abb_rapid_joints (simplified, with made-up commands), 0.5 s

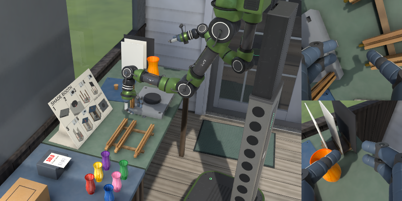R joints 21 -6 119 47 -64 60, 600 -334 1148, 84 -29 -47, -31 -95 4, 32, tips 0 -25 146, 12 23 146, -12 23 147. L joints 2 18 77 -21 -94 -113, 545 234 940, -22 -29 -93, 25 90 -35, 45, tips 0 32 146, 12 -31 147, -12 -31 147. Torso joints 790. Base. Camera -376 1708 2123, 41 -73 -54, -87 -49 1
T_ROB_R: MoveAbsJ [20.6,-5.7,119.0,47.5,-63.6,59.7], v10, fine, tool0;
T_ROB_R: g_MoveTo 31.7;
T_ROB_R: Set_thumb [0.0,-25.4,145.7];
T_ROB_R: Set_index [11.5,23.4,146.3];
T_ROB_R: Set_middle [-11.5,23.4,146.5];
T_ROB_L: MoveAbsJ [1.7,17.7,76.5,-20.9,-93.6,-112.5], v10, fine, tool0;
T_ROB_L: g_MoveTo 45.4;
T_ROB_L: Set_thumb [0.0,31.7,145.6];
T_ROB_L: Set_index [11.5,-30.7,146.7];
T_ROB_L: Set_middle [-11.5,-30.9,146.7];
Set_torso [789.7];
Set_base [0.0,0.0,0.0];

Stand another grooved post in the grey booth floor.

T_ROB_R: g_MoveTo 32.0;
T_ROB_R: Set_thumb [0.0,-25.4,145.0];
T_ROB_R: Set_index [11.5,23.8,146.4];
T_ROB_R: Set_middle [-11.5,23.7,146.6];
T_ROB_L: MoveAbsJ [-3.8,17.7,73.5,-31.9,-85.5,-128.0], v100, fine, tool0;
T_ROB_L: g_MoveTo 45.6;
T_ROB_L: Set_thumb [0.0,31.6,145.7];
T_ROB_L: Set_index [11.5,-30.8,146.6];
T_ROB_L: Set_middle [-11.5,-31.0,146.7];
Set_base [0.1,0.1,0.0];
